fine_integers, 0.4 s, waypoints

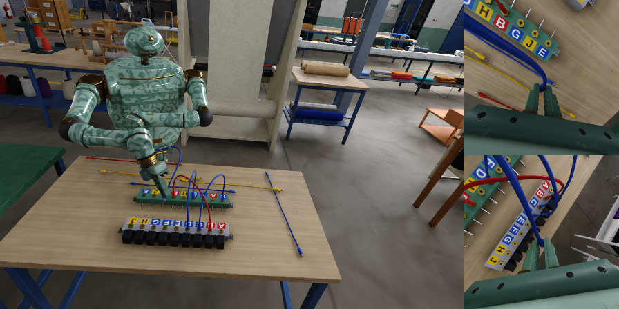R 629 -86 230, 37 25 -89, 83 34 44, 11. L 307 -115 162, 6 -6 -100, -14 -99 5, 11. Base. Camera 1306 -235 870, -71 44 -56, 47 88 9
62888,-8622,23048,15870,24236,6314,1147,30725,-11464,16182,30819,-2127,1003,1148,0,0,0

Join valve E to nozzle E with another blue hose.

62862,-8718,23064,15868,24236,6354,0,30702,-11549,16183,30837,-2134,1013,0,-2,-4,273
